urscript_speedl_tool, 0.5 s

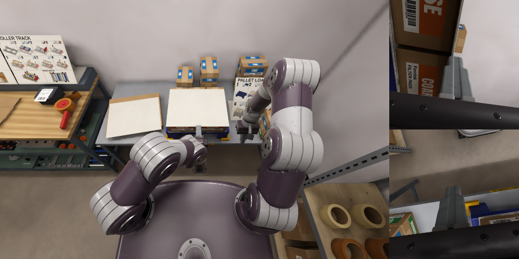R 243 715 381, -1 99 -17, -100 -1 0, 0. L 21 750 477, 0 0 100, 0 -100 0, 0. Base. Head 0 58. Camera 947, 0 85 53, 100 0 0

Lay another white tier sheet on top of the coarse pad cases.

speedl(in_tool([0.000, 0.000, 0.000, 0.00, 0.00, 0.00]), a=5) # right
rq_move(255) # right
speedl(in_tool([0.000, 0.012, 0.029, 0.00, 0.00, 0.00]), a=5) # left
rq_move(255) # left
set_base([0.000, 0.000, 0.000])
set_head([0.00, 0.00])
